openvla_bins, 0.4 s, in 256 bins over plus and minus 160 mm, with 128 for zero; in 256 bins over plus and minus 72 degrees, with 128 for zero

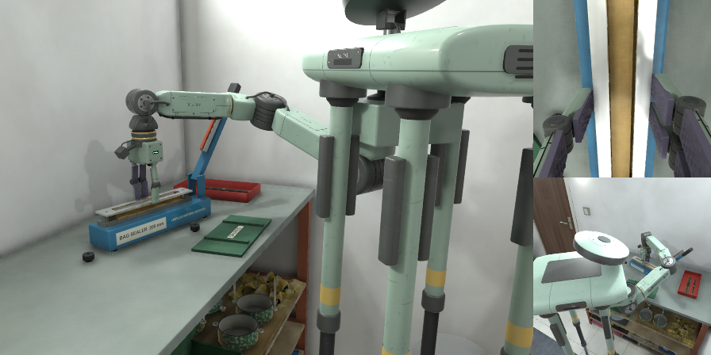R -319 46 1180, -1 97 24, -80 -15 57, 47. Base. Camera 436, 1 -97 -24

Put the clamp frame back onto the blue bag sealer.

128 135 130 128 128 128 80 128 128 128
